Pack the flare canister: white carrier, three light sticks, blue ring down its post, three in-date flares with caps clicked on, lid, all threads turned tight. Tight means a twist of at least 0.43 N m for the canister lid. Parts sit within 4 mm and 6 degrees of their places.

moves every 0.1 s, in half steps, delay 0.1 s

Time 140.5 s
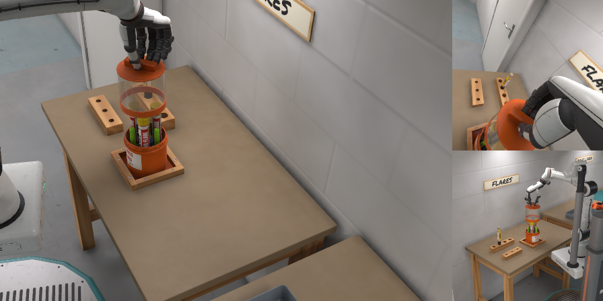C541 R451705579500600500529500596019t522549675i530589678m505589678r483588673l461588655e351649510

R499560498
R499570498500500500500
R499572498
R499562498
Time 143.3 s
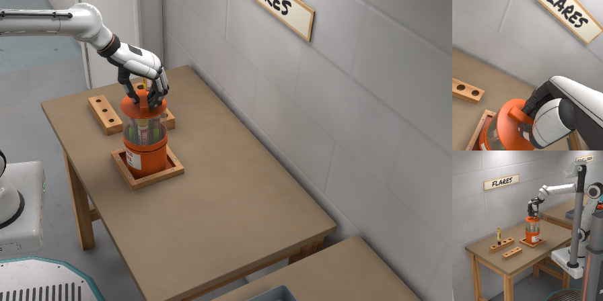C541 R452735578500600501597500522018t522549675i530589678m505588678r482587673l461588655e343651500

R500500500498568501500
R500500500498580499500
R500500500498588499500
R500500500498590501500
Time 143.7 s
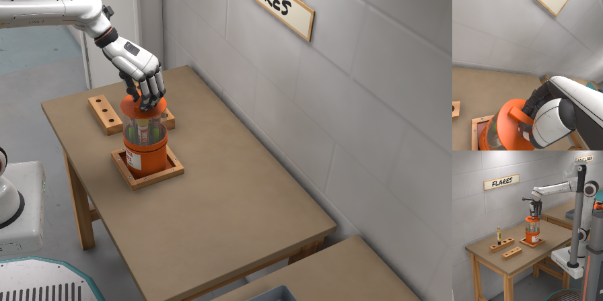C541 R451735579500600501595500469018t523549675i530589678m505588678r482587673l461588655e351649505

R502500499498592501500
R501500498498590501500
R499500498498574501500
R499500498498554501500
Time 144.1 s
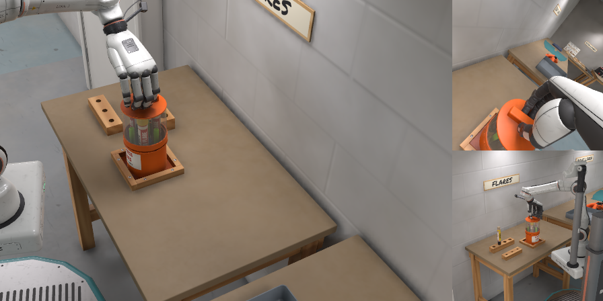C541 R452735579501600501556500417018t523549675i530589678m505588678r482587673l461588655e364650522

R499500496499530502500
hold
R499500496
hold
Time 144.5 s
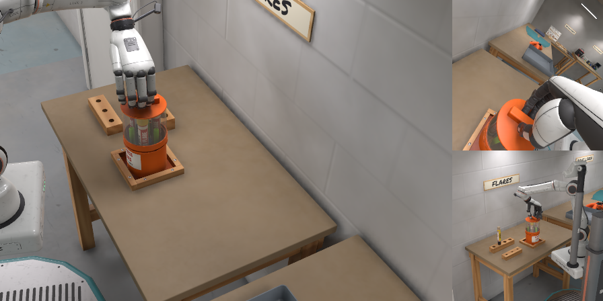C541 R452735579500600500540500408018t523549675i530589677m505588678r482587673l461588655e370652528

Rt501519494i499489497m501495498r501498499
R499496496500496500500t500505498i500497499m500498499r500499500
R499490496500494500500t500499500i500501500m500501500r500501500l500501500
R499480496500494500500t500499500i500501500m500502500r500502500l500502500
R499468498500494500500t499499500i500502500m500502500r500503500l500503500
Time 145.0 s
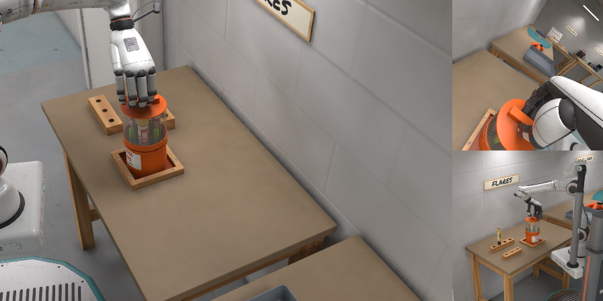C541 R452734579500600500542500409021t523547676i530590678m505588678r482587673l461588655e370651528

R499466498500484500500t500499500i500502500m500503500r500503500l500503500
R499474498500468500500t499493500i500506500m500506500r500508500l500508500
R499486496500444500500t499492500i500504500l500509500
R499494496500426500500
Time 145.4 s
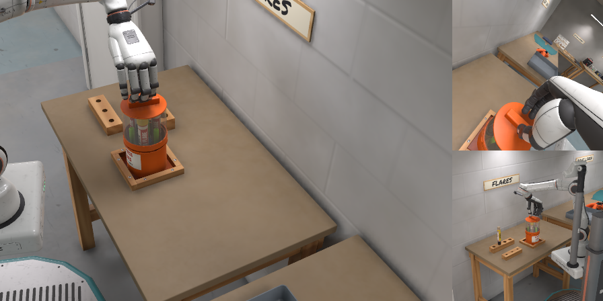C541 R452728579500600500554500416027t523544676i530593678m505592678r482592673l461593655e366650524

R499496496500418500500t499496500r500502500
R499498496502416499500t500498501
R497498497502416499500i500501500
R497498497503418497500
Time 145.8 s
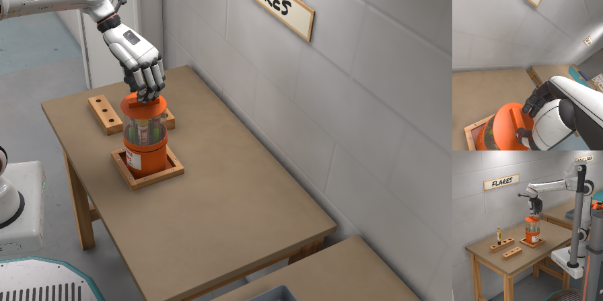C541 R452728579499600499592501461037t521537676i530595678m505596678r482597673l461599655e355649509

R499498496503426497500
R499498496502436499500
R501498498502442499500
R501498498504448499500
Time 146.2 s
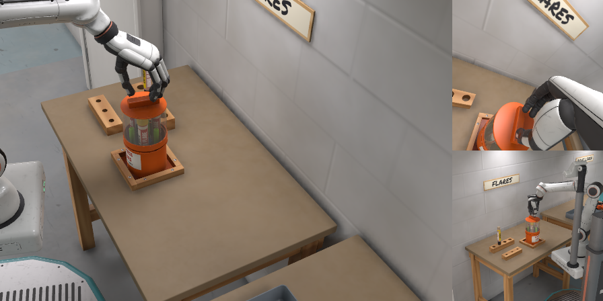C541 R451728579499600498599501517038t522537677i530596678m505596678r482597673l461599655e344651500

R501498496504454501500
R501500496502456501500
R501500498502454499500
R499500498502454499500
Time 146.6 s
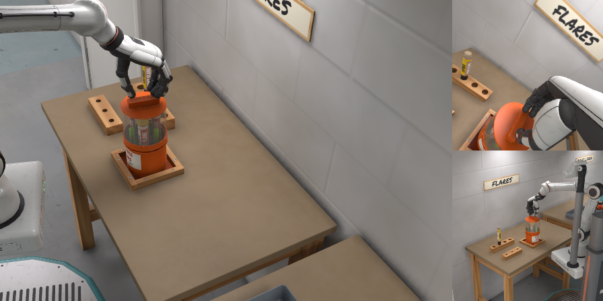C541 R451728579500600499585501552038t522537677i530596678m505596678r482597673l461599655e341651501

R499500498502454501500
R501500498501454502500
R501500498501450502500
R501500498502446501500
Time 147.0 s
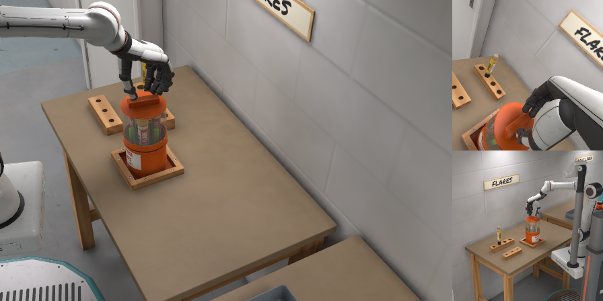C541 R452728578501600499561500579038t522537677i530596678m505596678r482597673l461599655e343650505

R502500499503442503500
R500500500501436504500
R501500498501432502500
R501500498501426502500
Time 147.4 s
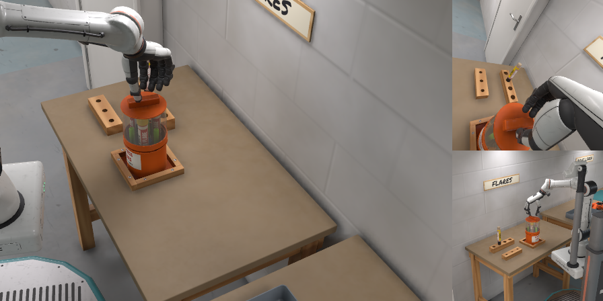C541 R452728579501600500520500598038t522537677i530596678m505596678r482597673l461599655e354649511

R499502498499420504500
R500508500499434504500
R502514499499456504500t500502500i500499500m500499500r500498500l500498500
R499520498499478504500t500505500i500496500m500496500r500495500l500495500
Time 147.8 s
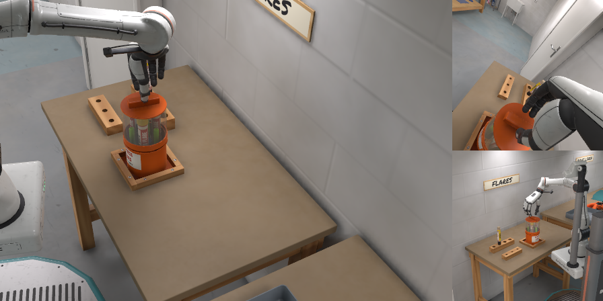C541 R452728579502600501466500594038t522537677i530596678m505596678r482597673l461599655e370650516

R498526499t500505500r500495500l500495500
R498524499t500505500i500496500m500496500r500495500l500495500
R498518499t500504500i500496500m500496500r500495500l500494500
R499510498t499504500i500496500m500496500r500495500l500494500
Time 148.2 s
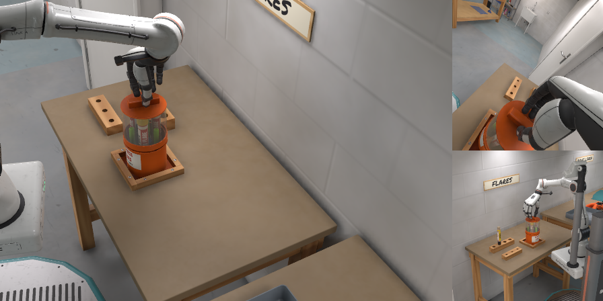C541 R452733579500600500457500590028t522542677i530592678m505592678r482592673l460594655e375651518

R499504498t499504500i500496500m500496500r500495500l501494500
Rt500501500i500499500m500496500r500495500l501494500
Rt500499500i500501500m500495500r500495500l500494500
R499502498499514498500t501509498i500496499m500499500r500498500l499500500
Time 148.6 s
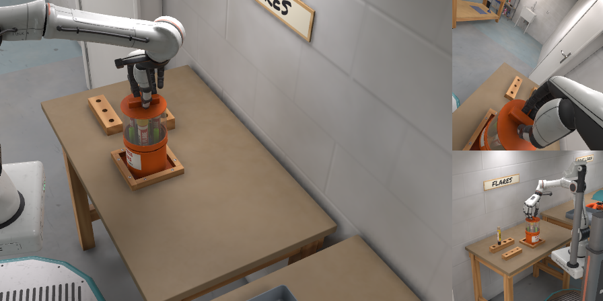C541 R452735579500600500457500590022t521545677i530589678m505587678r482585673l461586655e376651518

R499502496499532498500t502522493i499489497m500497498r500497499l500502500
R499500496500556500500t503532488i499484495m501494496
R497500497500576500500m501492496r501495498
R497498497499582498500i500484495r501495498
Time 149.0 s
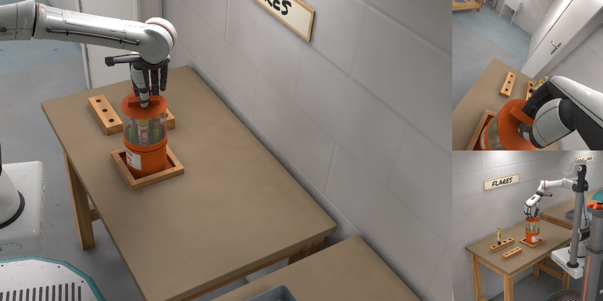C541 R452735579500600500480500598018t522548676i529588678m506587677r482584673l461586655e369650516

R497498497501576498500
R497498497501568498500
R497498497501562498500
R498498499499554496500
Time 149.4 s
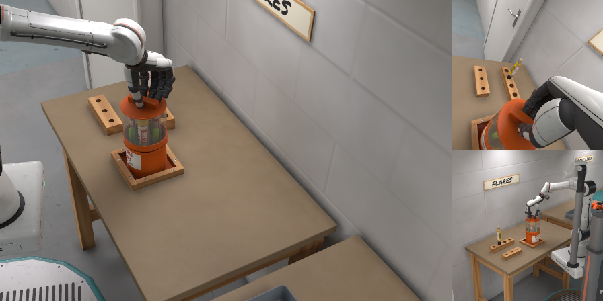C541 R452735579499600500535501594018t522548676i530588678m506587677r482584673l461586655e352649510

R498498499499550498500
R497498497499548498500
R497498497499548498500
R498498499499546498500
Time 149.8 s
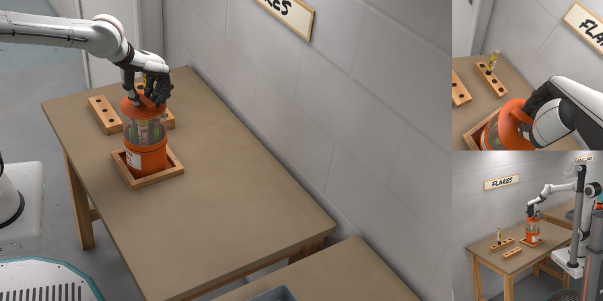C541 R452736579499600500569501573018t523548676i530588678m506587677r482584673l461586655e344650505

R498498499499544498500
R498498499499544498500t501528490
R499496498498546499500
R499496498498548501500
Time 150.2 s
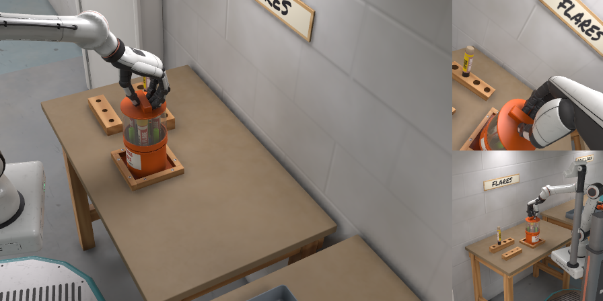C541 R452736579500600501589500546018t522548676i530588678m506587677r482584673l461586655e342651501

R499498498499548498500
R499496498499550498500
R499496498498560501500
R500496500498570501500
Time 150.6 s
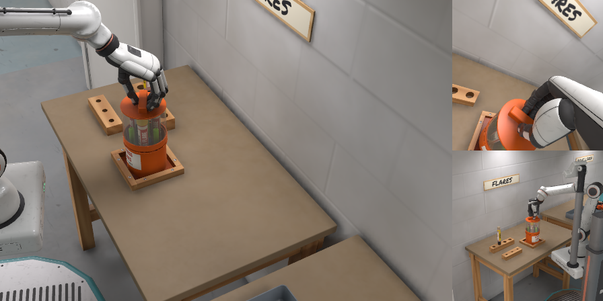C541 R452736579500600501599500511018t522548676i530588678m506587677r482584673l461586655e345650501

R500498500498578499500
R500498500498588499500
R500496500498590501500
R500498500499592502500
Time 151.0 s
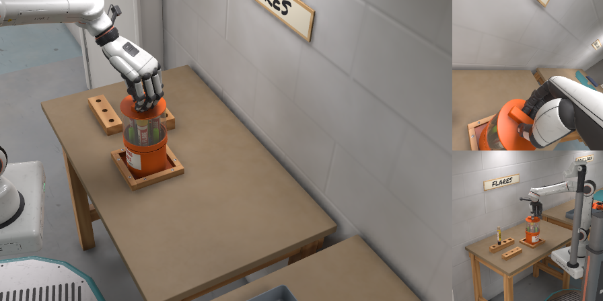C541 R452736579501600501589500454018t522548676i530588678m506587677r482584673l461586655e356649511

R499498498499582502500
R499498498499564502500
R499498498499540502500
hold
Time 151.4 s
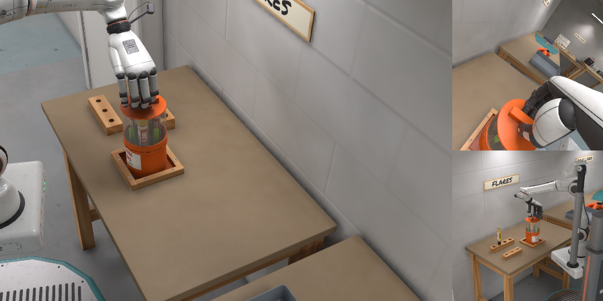C541 R452736579501600500547500411018t522548676i530588678m506587677r482584673l461586655e368651526

hold
R497496497500500500500t500527490
R497492497500498500500t500513496i499492498m500496499r500498499
R497488497500494500500t500499500i500501500m500501500r500501500
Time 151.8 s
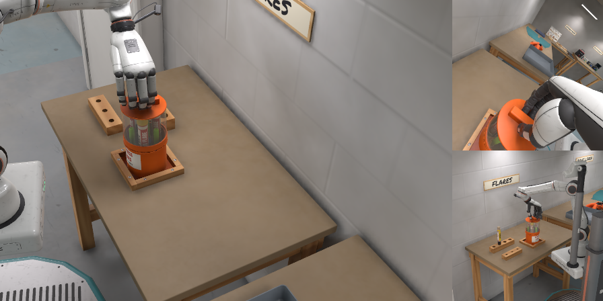C541 R452736579500600500540500408018t522548676i530588678m506587677r482584673l461586655e370652528

R497476497500494500500l500501500
R499464498500494500500t500499500i500501500m500502500r500502500l500502500
R499466498500486500500t500499500i500502500m500502500r500503500l500503500
R499476498500472500500t500494500i500505500m500505500r500508500l500508500
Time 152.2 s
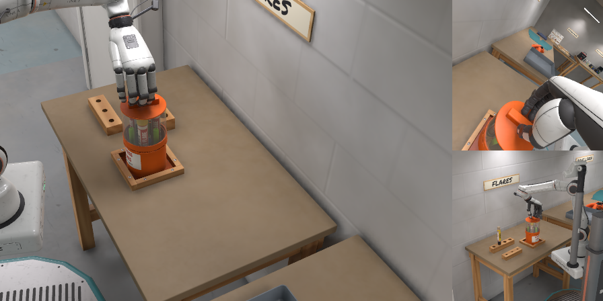C541 R452731579500600500544500410022t523546676i530590678m506588678r482585673l461587655e369651527

R499486496500446500500t499491500i500507500m500507500r500511500l500512500
R499494496501426502500i500504500r500508500
R499496496500418500500
R499498496502416499500
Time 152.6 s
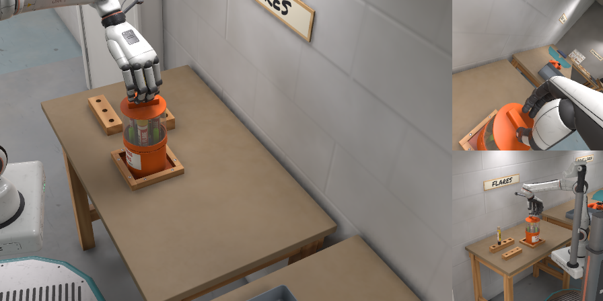C541 R452728579499600500574500433036t522538676i530596678m506595678r482596673l461598655e361649517

R497498497502416499500
R499498496502418499500
R499498496502428499500
R499498496504436499500
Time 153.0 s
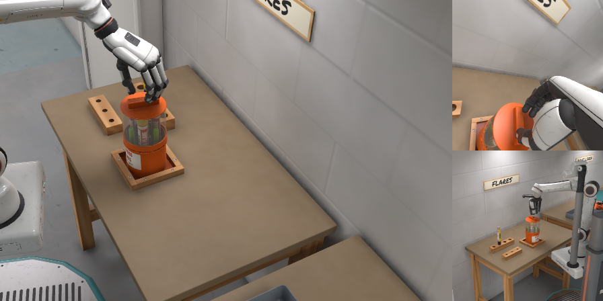C541 R452728579499600499600501490038t522537676i530596678m506596678r482597673l461600655e349650503

R499500496504442499500
R499500496502446499500
R501498498502452499500
R501498498502454499500
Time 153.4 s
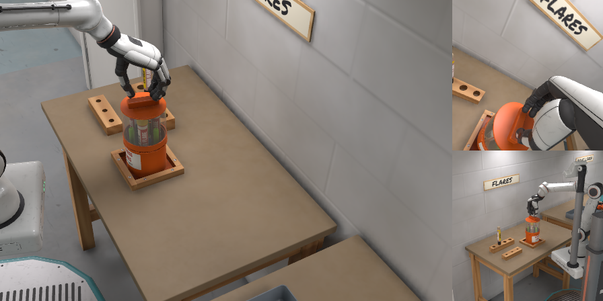C541 R451728579499600499593501536038t522537676i530596678m506596678r482597673l461600655e342651500

R501500498502454501500
R501502498502454501500
R501500498502454501500
R499500498502454501500
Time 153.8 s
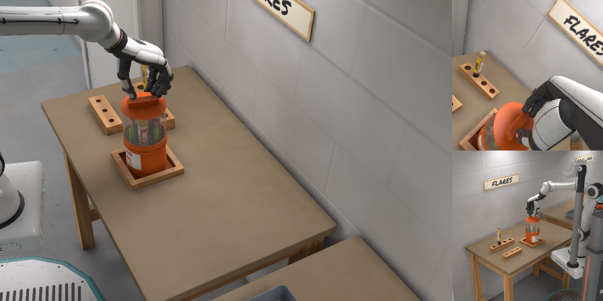C541 R452728579500600499575501566038t522537676i530596678m506596678r482597673l461600655e341651503

R499500498502450501500
R501500498502446501500
R502500499501444502500
R502500499501438504500
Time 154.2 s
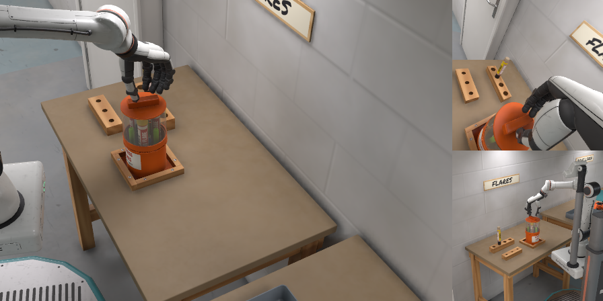C541 R452728578501600499544500590038t522537676i530596678m506596678r482597673l461600655e347650508

R499502498501430504500
R501502498501424504500
R501502498499420504500
R500506500499432504500
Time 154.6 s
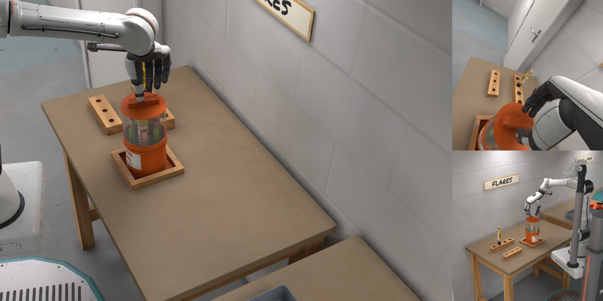C541 R452728578501600500494500600038t522537676i530596678m506596678r482597673l461600655e362649513

R500512500499456504500t500501500i500498500m500499500r500498500l500499500
R499520498499476502500t500505500i500495500m500495500r500495500l500495500
R499528498i500495500r500495500
R498524499t500504500i500494500m500495500r500495500l500495500
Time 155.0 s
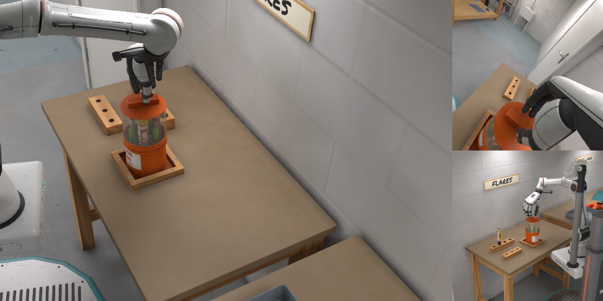C541 R452731579501600500457500590034t522538676i530594678m506594678r482595673l461598655e374651518

R498516499t500504500i500494500m500495500r500495500l500495500
R498510499i500499500m500495500r500495500l500494500
R499508496t499504500m500495500r500494500l500494500
Rt499504500m500495500r500494500l500494500
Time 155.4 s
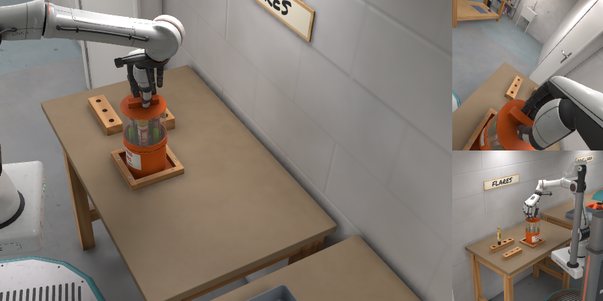C541 R452735579500600500457500590023t522544676i530589679m506587678r482588673l461591655e375651518

Rt500504500m499500500r500494500l500494500
R499500498500510500500t501506498i499494498m500497498r500498499l500498500
R499500498500526500500t502518494i499488496m500494497r500497499
R499500496500550500500t503529489i499483495m501491496r501496498
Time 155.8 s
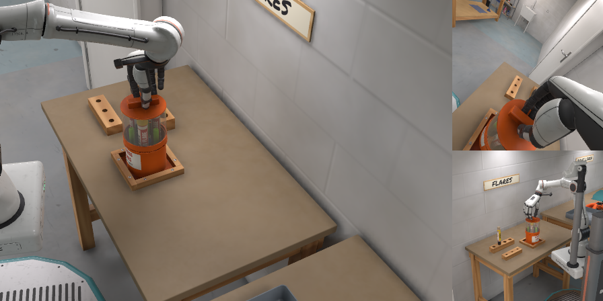C541 R452735579500600500460500591021t521546677i530589678m505587678r482583673l461584655e375651518

R499498496499570498500t503529489
R499498496501578498500i499484495m500491497
R499498496501578498500
R499498496501572498500t502528490
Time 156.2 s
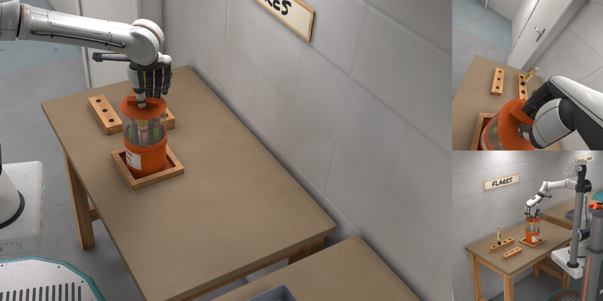C541 R452736579499600499505501600018t522548676i530588678m506586678r483583673l461585655e361649513

R497498497501562498500
R497498497499554496500
R497498497499552496500
R497498497499550498500
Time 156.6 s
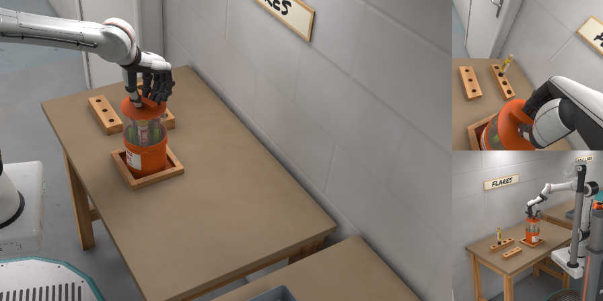C541 R452736579499600500551500586018t522548676i529588678m505586678r483583673l461585655e348650508

R499498496499546498500
R499498498499544498500
R498498499499542498500
R497498497498544499500
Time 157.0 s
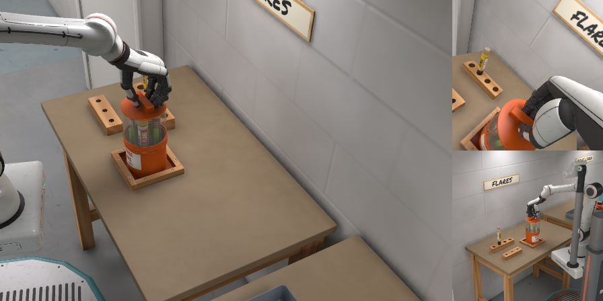C541 R452736579499600500578500563018t522548676i529588678m505586678r483583673l461585655e342651503

R499498496498544499500
R499498498499544498500
R499498498500548500500
R499498498498554501500
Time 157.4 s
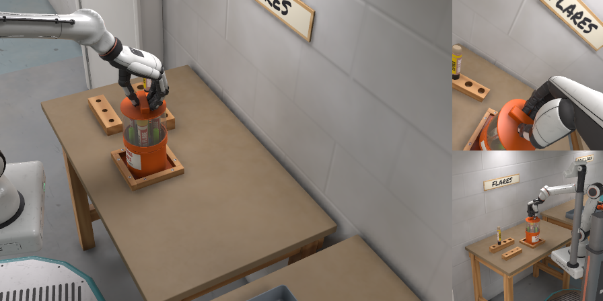C541 R452736579500600501594500534018t522548676i530588678m505586678r483583673l461585655e342651501

R499496498498556499500
R499496498498552499500
R499496498500548500500
R499498498500546500500
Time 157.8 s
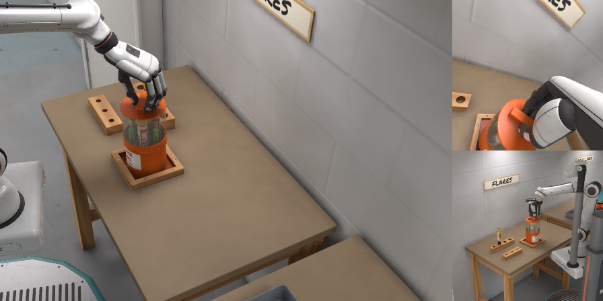C541 R452736579500600500600500495018t520547676i530587678m505586678r482585673l461585655e348650503

R499498498498546501500i500487496m501490496r500492497
R499500498499546502500
R499500498501548502500t508530490i499490497
R498500499500550500500
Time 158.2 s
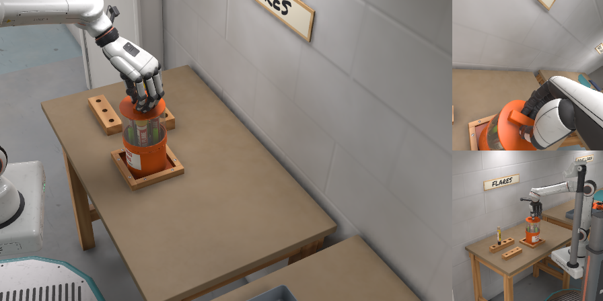C541 R452736579500600500593500462018t516546676i530584677m506587678r482589674l461585655e355649509

R498500499500546500500t511531489i499492497r501489496
R498502499501530502500
hold
Rt515532489i500494498r500487495
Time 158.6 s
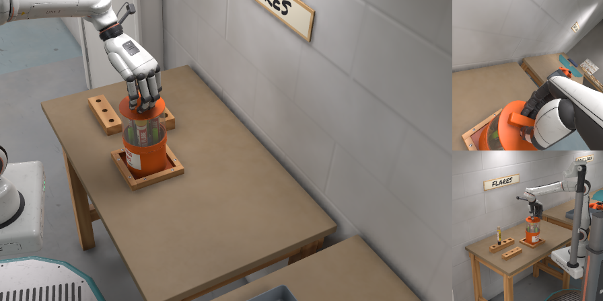C541 R452736579501600500578499438019t514545676i530582677m506587679r482592674l461585655e360649516

hold
R497500497500508500500
R497500497500518500500t517532489i499495498r500489496
R498502499501526502500
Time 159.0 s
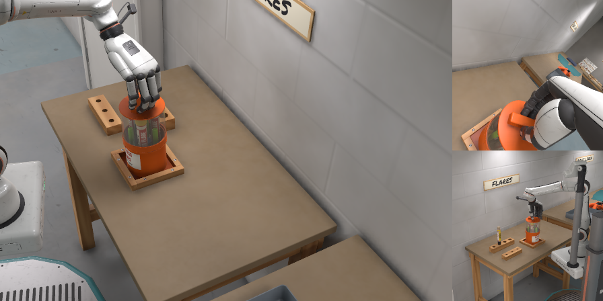C541 R452736579501600500577499437019t514545676i530582677m506587679r482593674l461585655e361649516

R496502499501522502500t519532488
R495502497
Rt522532489i500496499m500488495r500487495
hold
R495502497502506501500t523533488i500497499
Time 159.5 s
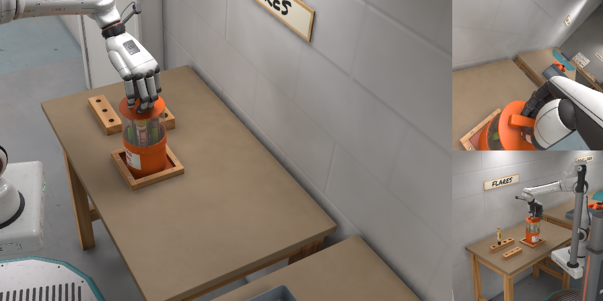C541 R452736579500600499572499431019t512545676i529581676m506588679r483596674l461585655e362649519

R495500497501496502500t524533488r499488496
R497500497500488500500t518525492i500497499m500490496r499491497
R497498497500482500500t505508499i500498500m500497499r500498499
R497494497501482502500t497499500i500499500m500501500r501502501
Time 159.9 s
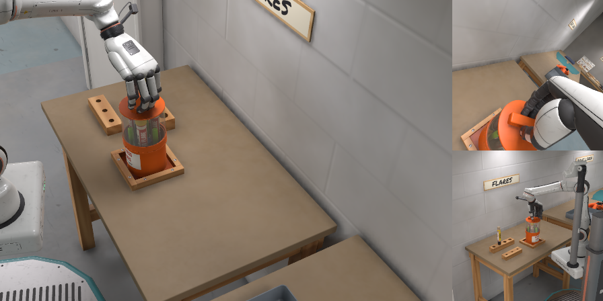C541 R452736579501600500578499437019t515546676i530583677m506588678r482594673l461585655e361649517

R499490498501490502500t497498500i500500499m500502500r501504501l500502500
R499486498t497498499i500500499m500502500r500504501l500503500
R498470499500500500500t499497500i499500499m500502500r500504500l500503500
R495450497t501494500i499503500m500505500r500505500l500507500
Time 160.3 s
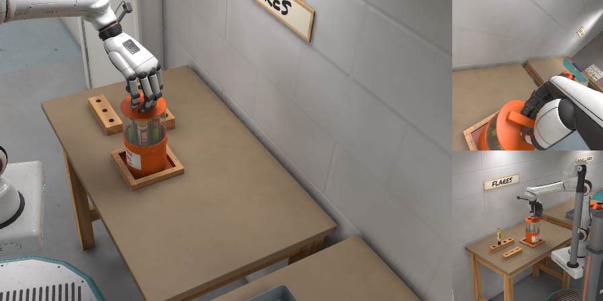C541 R452734579500600500583500444024t513544676i530587677m506591679r483597674l461587655e359649514

R487424491t504490500i500512500m500510499r500509499l500515500
R478414482t506489500i500515501m500510499r500510499l500517500
R462418470t506493501r499505499
R450434461r499500500
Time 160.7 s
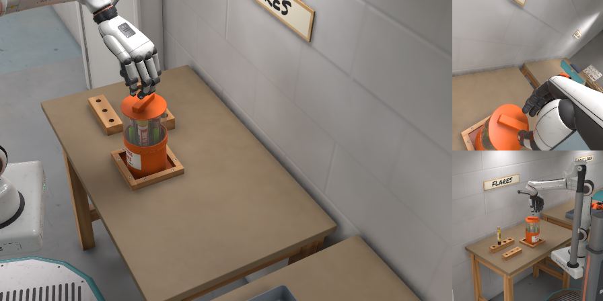C541 R449720577500600500583500444044t517534676i530597677m506600678r483607673l461601655e356649510

R453454464i500502500r500496500
R467472475t501500500r500496500
R483488486r500496500
hold
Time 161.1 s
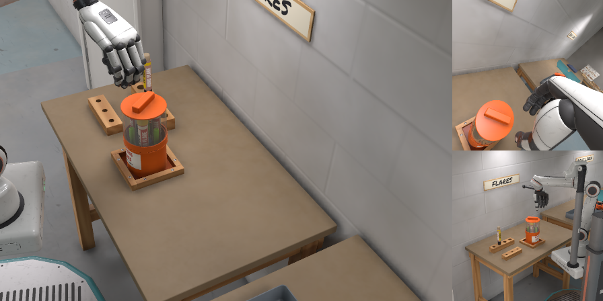C541 R440709570501600500583500444051t520530677i529602678m506603678r482605673l461606655e349650501

R499500498r500499500
hold
hold
hold
